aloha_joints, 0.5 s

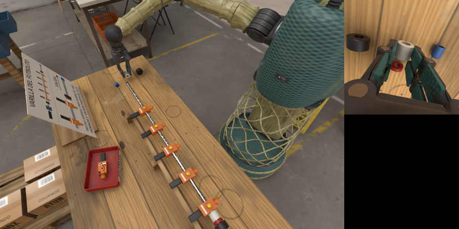R joints 139 78 34 94 99 82 -68, 654 -677 57, 0 0 -100, 98 -19 0, 26. Torso joints 565. Base. Camera 983 158 734, -38 -48 -79, -75 66 -4
[2.429, 1.356, 0.592, 1.634, 1.725, 1.429, -1.194, 0.24, 0.565, 0.000, 0.000, 0.000]

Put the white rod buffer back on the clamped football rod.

[2.386, 1.216, 0.627, 1.629, 1.817, 1.401, -1.120, 0.01, 0.565, 0.000, 0.000, 0.000]
